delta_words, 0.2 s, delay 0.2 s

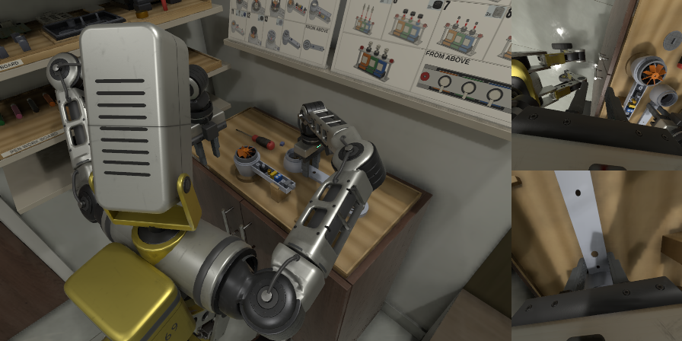R 121 650 712, 0 100 0, -74 0 -67, 37. L -165 483 608, 0 100 0, 74 0 67, 32. Base. Camera 683, -6 67 74, 100 9 0

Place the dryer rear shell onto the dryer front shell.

R left 14 up 28 away 1 close 12 L right 0 tipaway 0 B500500500
